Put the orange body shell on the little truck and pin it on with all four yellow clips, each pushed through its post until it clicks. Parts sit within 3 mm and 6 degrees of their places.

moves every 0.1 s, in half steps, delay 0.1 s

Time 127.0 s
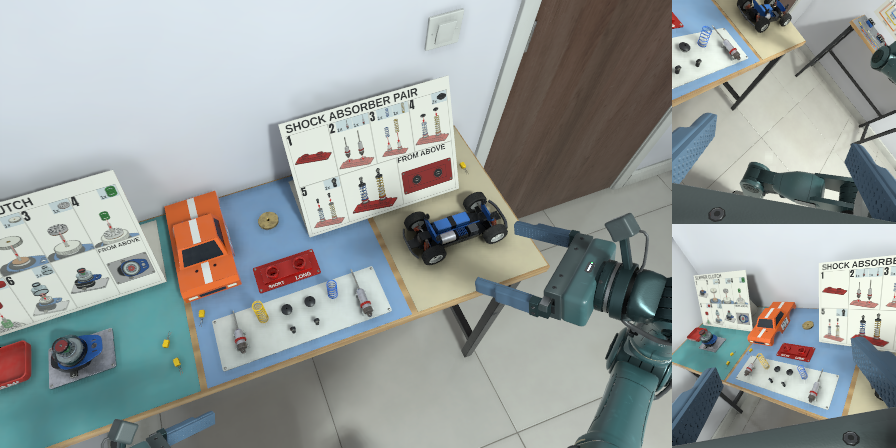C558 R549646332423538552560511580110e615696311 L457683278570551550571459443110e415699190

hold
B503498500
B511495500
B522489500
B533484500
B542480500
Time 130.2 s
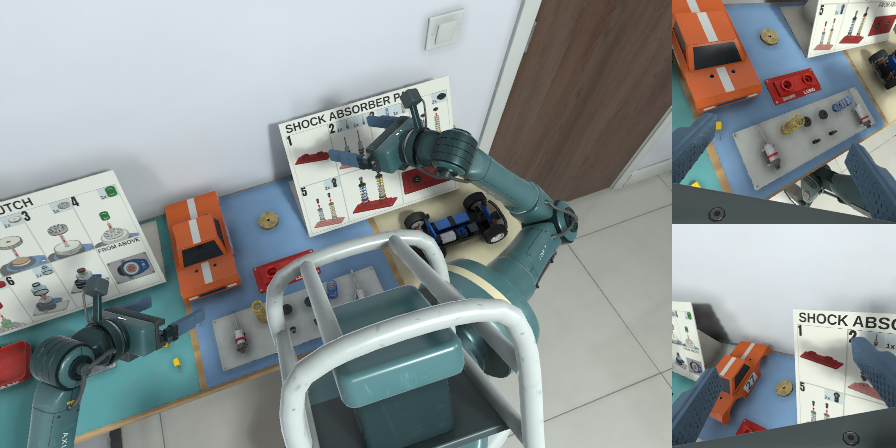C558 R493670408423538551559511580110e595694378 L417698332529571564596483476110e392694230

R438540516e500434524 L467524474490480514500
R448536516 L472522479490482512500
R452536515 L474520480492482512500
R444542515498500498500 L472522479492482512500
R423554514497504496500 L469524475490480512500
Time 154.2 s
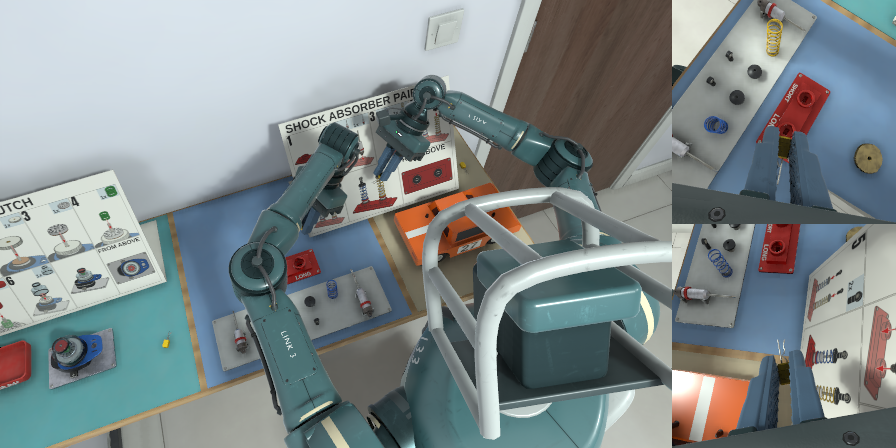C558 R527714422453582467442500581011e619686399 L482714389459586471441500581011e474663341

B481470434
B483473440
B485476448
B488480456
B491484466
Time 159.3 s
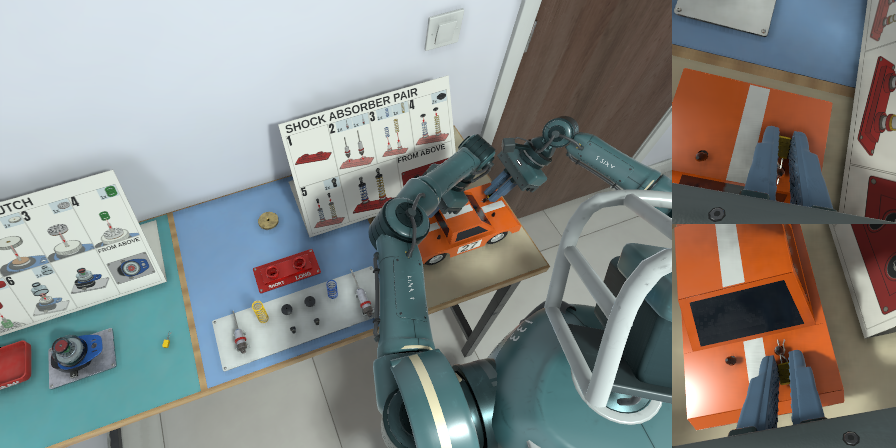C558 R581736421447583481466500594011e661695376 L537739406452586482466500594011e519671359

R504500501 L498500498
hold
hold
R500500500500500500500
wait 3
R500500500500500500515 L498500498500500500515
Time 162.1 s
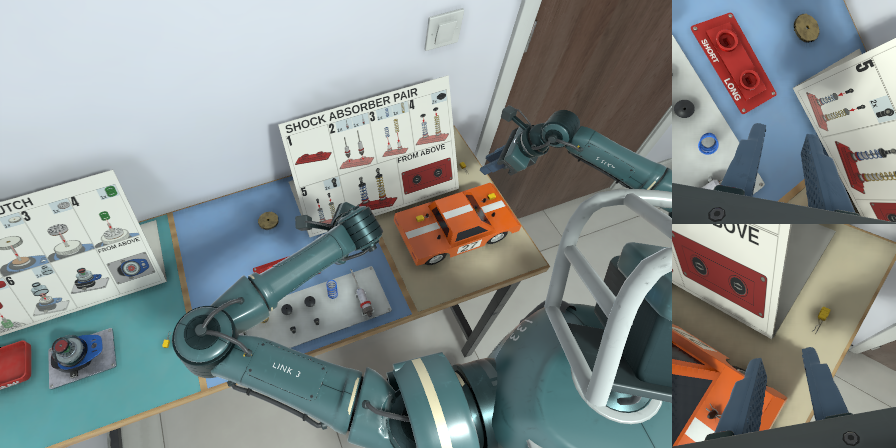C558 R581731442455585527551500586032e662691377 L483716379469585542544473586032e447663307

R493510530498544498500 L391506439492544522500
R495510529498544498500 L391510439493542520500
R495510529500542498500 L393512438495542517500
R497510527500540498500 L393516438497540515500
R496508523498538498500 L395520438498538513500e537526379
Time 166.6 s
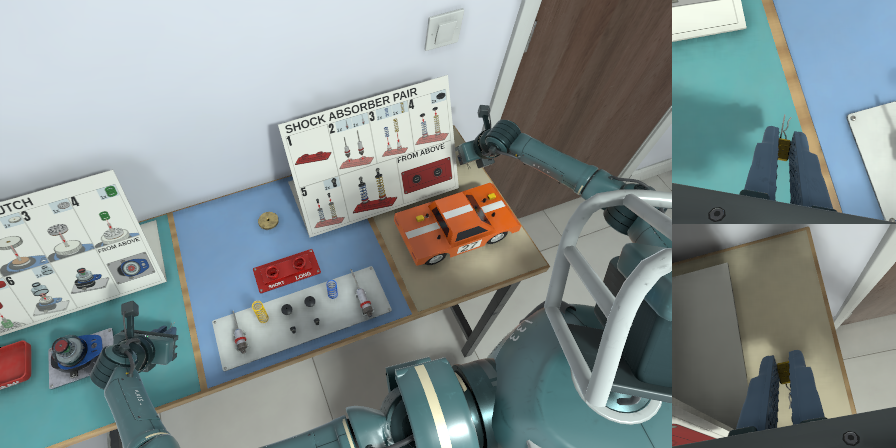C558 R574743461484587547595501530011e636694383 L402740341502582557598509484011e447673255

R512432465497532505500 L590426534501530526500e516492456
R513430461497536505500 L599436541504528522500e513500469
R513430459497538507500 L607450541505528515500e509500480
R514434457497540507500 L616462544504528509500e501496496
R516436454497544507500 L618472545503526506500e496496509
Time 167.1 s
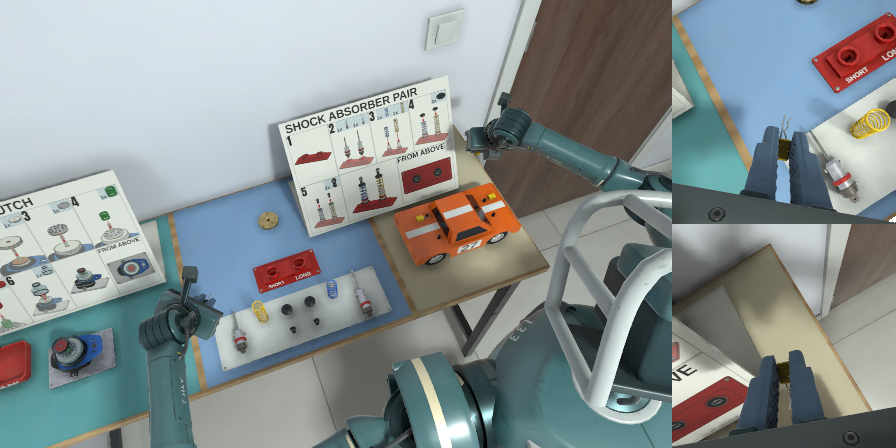C558 R577726451494587549600507500011e642689383 L426725351501581559588527461011e450672248

R517444450499546504500 L621486547500526500500e488498525
R519450448499548504500 L623492546499524496500
R518460446498550502500 L624496544499522494500
R520472441498550500500e491472508 L624500544499522494500
R518486442497550496500e495464507 L622500544499522494500
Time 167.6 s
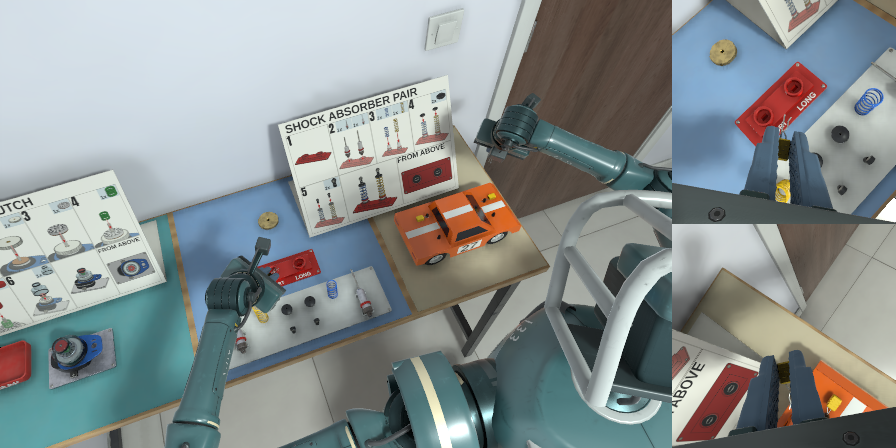C558 R583712435514587547588511453011e644684385 L463722365517580557576526441011e446670259

R520498441497550494500e487464508 L622500544499522494500
R519512439495550493500e487470506 L624502544497524492500
R519522439493550493500e487480505 L624502542495526493500
R517530438493550495500e487476505 L624500542492526491500
R517536438493550493500e489470504 L624500542492528491500
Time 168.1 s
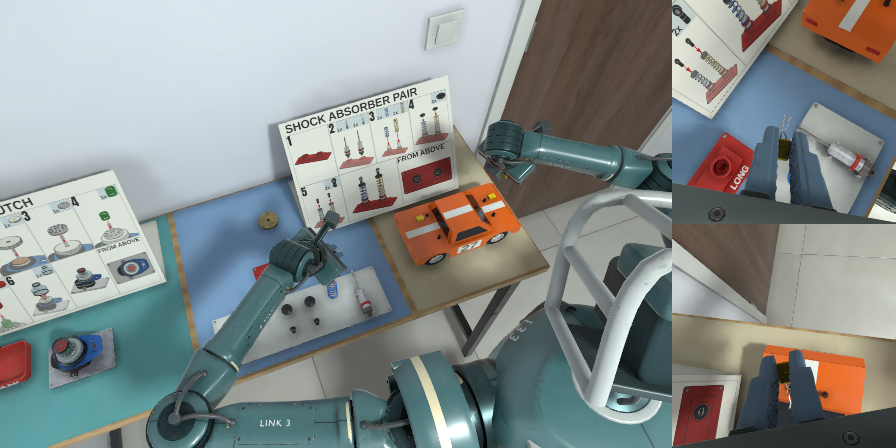C558 R588715421536587533560505421011e641677386 L494722375533581549564519425011e442669279

R515546448493542495500e490482502 L625500540488532490500e520488620
R511556459493532497500e494492501 L625502538484534491500e532490626
R506556477496518499500e494492501 L623514536484534491500e546500626
R503546493e494494501 L616528533484532493500
R500526498e498494500 L588544526491520494500
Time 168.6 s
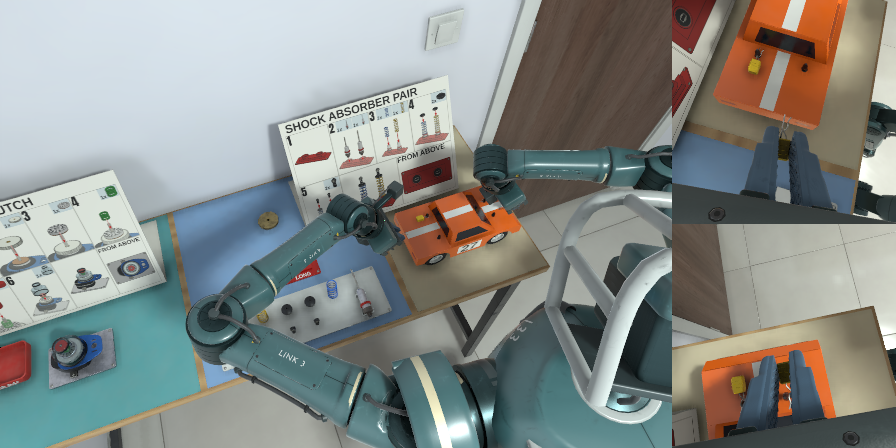C558 R592728410547586517535500406011e639673387 L528725386551582525539503408011e449667313

Re500498500 L559554520
L528538509
L509514502
hold
hold
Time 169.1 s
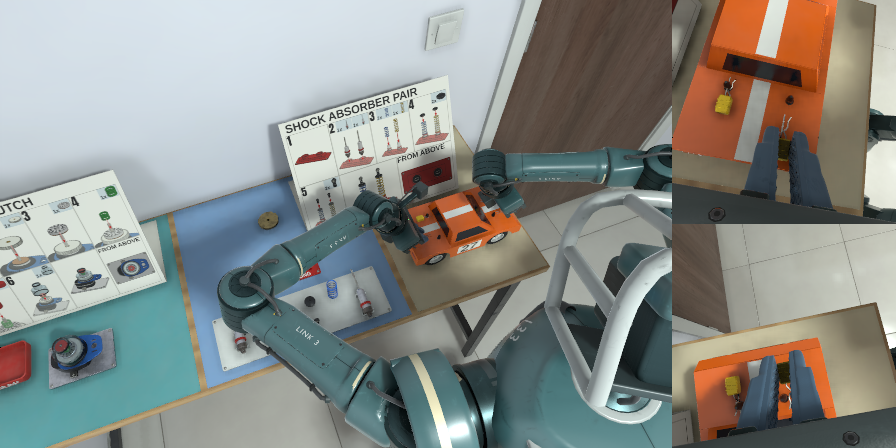C558 R592730410547587517535500406011e639672387 L539733390554582520534500406011e457671327

R508508509500502500500e504494499 L502508500
R515516517e506482501 L506514501
R516520519 L511516502500500502500
R511518514500502500500 L510516500
R502518510 L510514500
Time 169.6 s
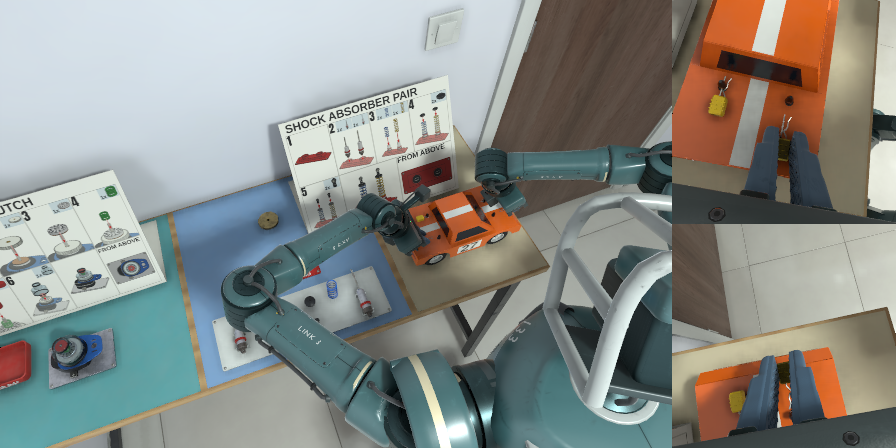C558 R595733413547587517534500406011e639671387 L540736390554582520534500406011e458673328

R497522505 L508516501
R494516501 L507510503
R491506498 L509504502
R491500496 L511502502
R489500496 L511502502
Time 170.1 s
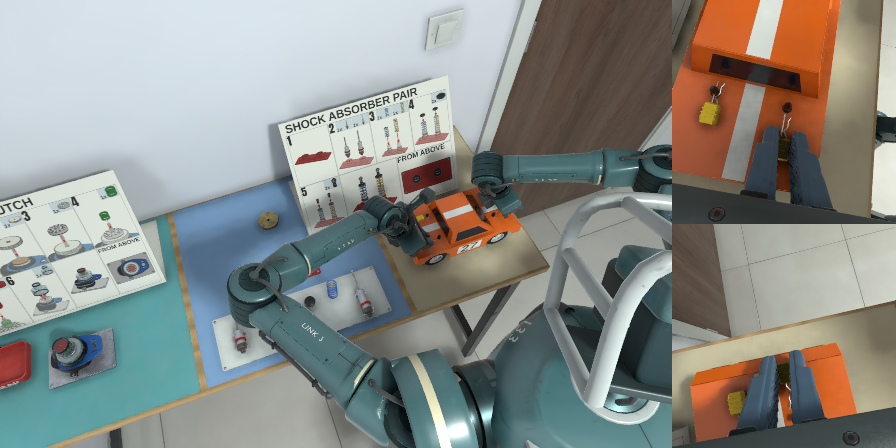C558 R593737414547587516533500406011e638673387 L543739390554582520534500406011e459674330

R489500496 L511500504
R489500496 L511500504
hold
hold
hold
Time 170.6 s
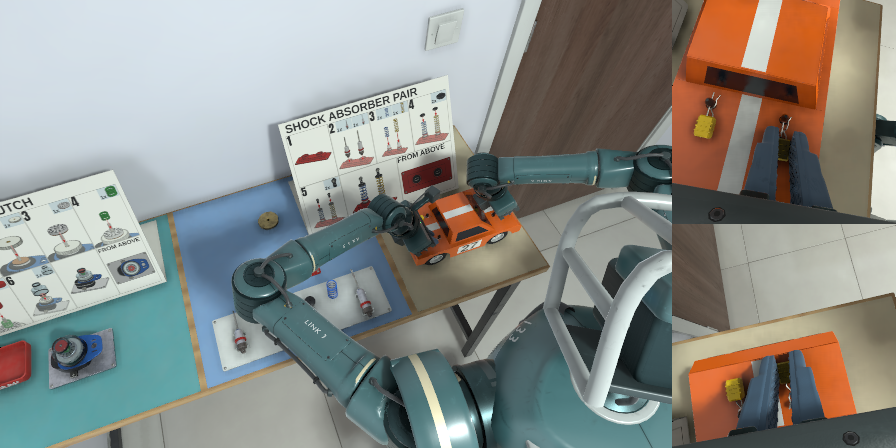C558 R591737413547587516533500406011e636673387 L545739391554582520534500406011e461674332

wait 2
R496500499 L504500501
R491500498 L509500504
R491500498 L509500504
R491500498 L509500502
R489500496 L509500502
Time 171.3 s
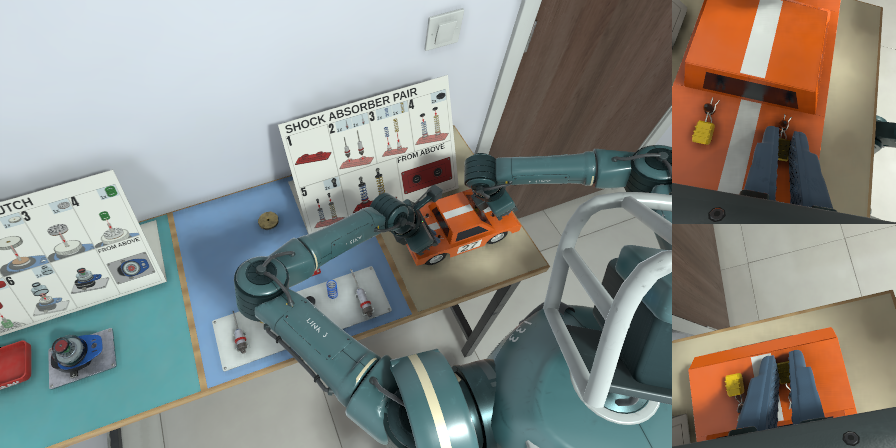C558 R590737413548586517533500406011e634673387 L546739391553582519534500406011e462674333

R487500494 L511500504
L513500504500500498500
L509502504
R494500499 L502502502
R500500500 L498502500
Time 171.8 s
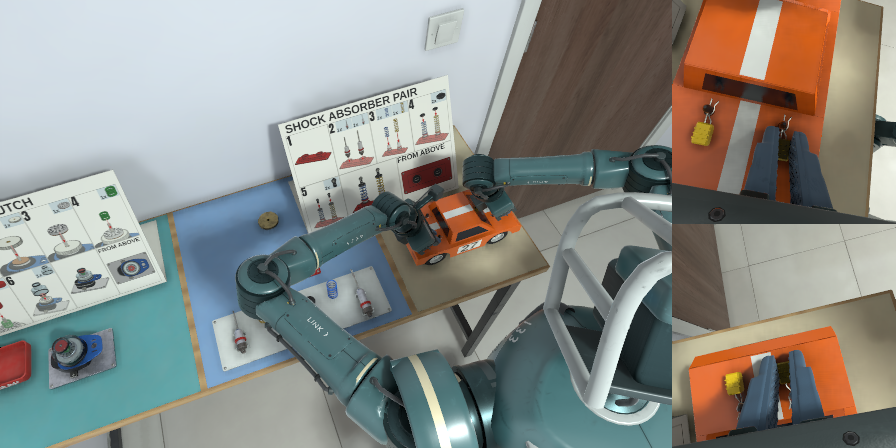C558 R590737413549586517533500405011e634673387 L547739391553583519534500406011e462674334

R502500500 L496502499
hold
hold
L500500500500500500500
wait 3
R502500500500500500515 L500500500500500500515
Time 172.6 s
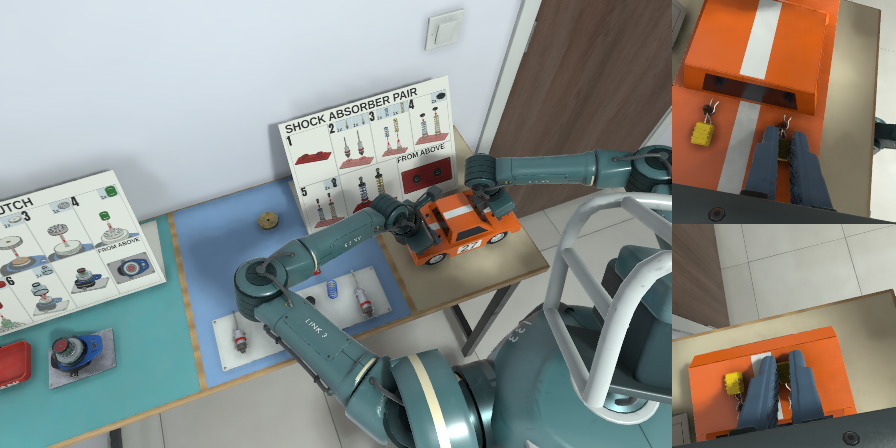C558 R590737413547587517533500406011e635673387 L547739391555582519534500406011e462675333

hold
hold
hold
R502492502 L496492499500500502500
R511472504 L487470494
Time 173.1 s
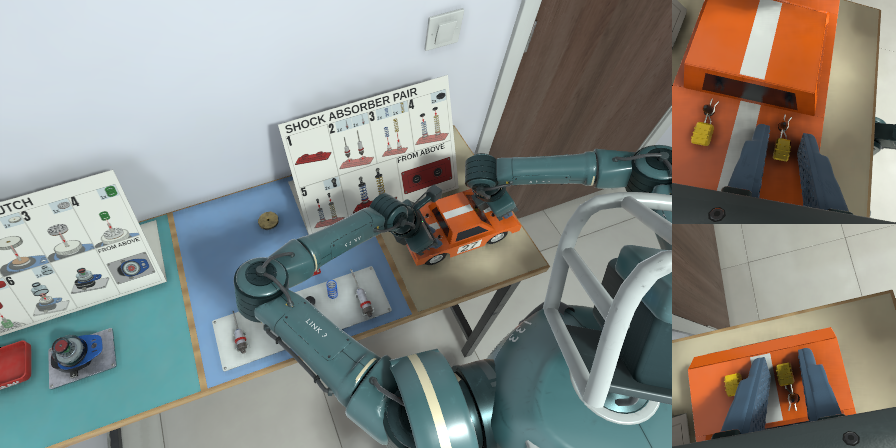C558 R590737412547587517533500406026e635673387 L547739391555582519534500406026e462675333

R519448503500500500540e518452499 L479446486500500500540e492488489
R523428494500500500540e521418494 L478426471498500500540e474464468
R527418481500500500540e528410489 L479420455500500500539e472454458
R529416468500500500535e529408480 L485420442
R525426461e524412475 L493428440
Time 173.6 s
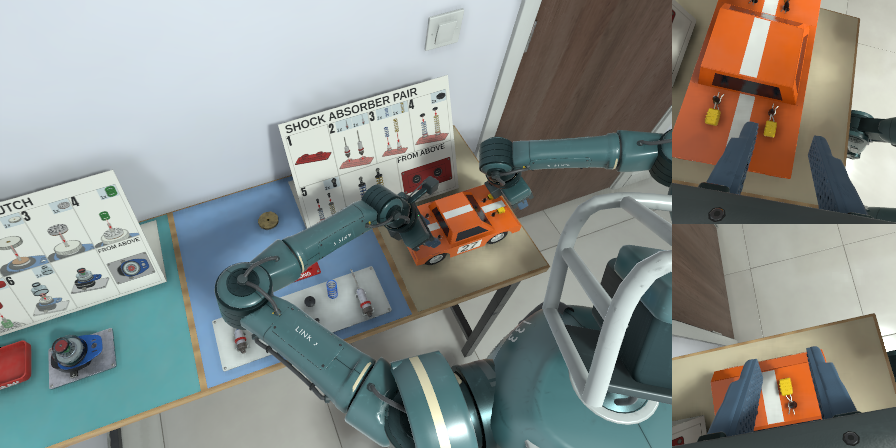C558 R596720410547587517533500406048e642653384 L541721384554582520534500406054e454665323

R520440464e520436478 L494442448
R516458475e517462485 L497460464
R508480488 L499482482
hold
hold
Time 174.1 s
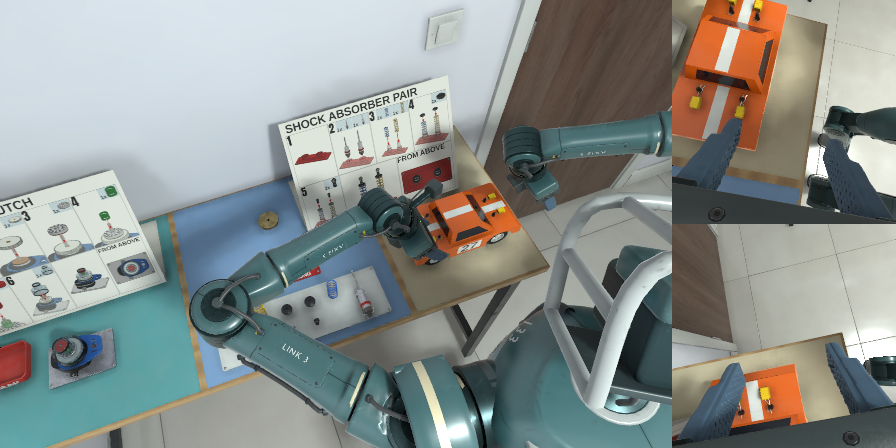C558 R601708403547587517533500406069e646643381 L540710374554582520534500406070e451661317

hold
hold
hold
hold
hold
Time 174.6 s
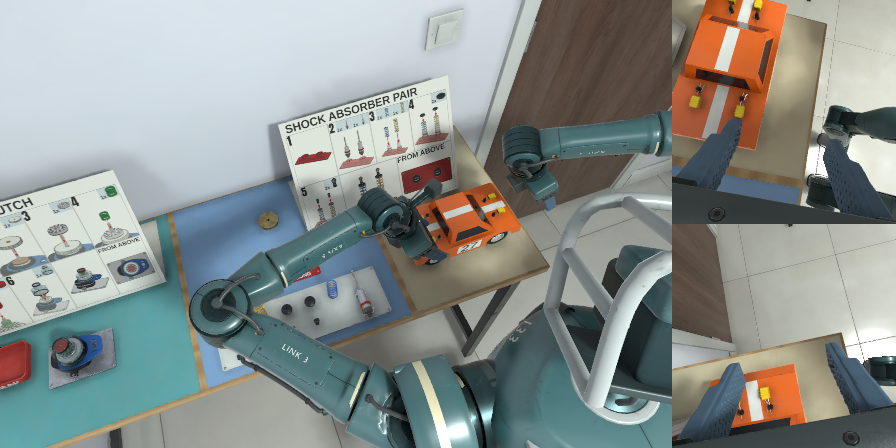C558 R600708403547587516533500406069e646643381 L540710374554582519534500406070e451661317

hold
hold
hold
hold
hold
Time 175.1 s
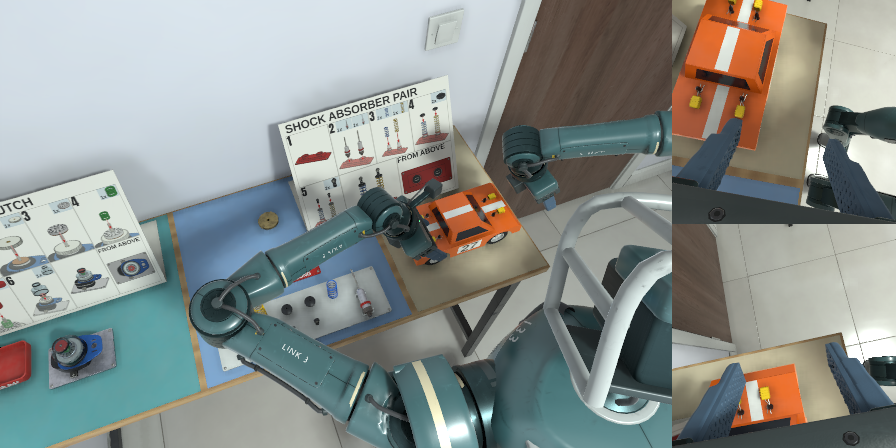C558 R600708403547587516533500406069e646643381 L540710374554582519534500406070e451661317

done
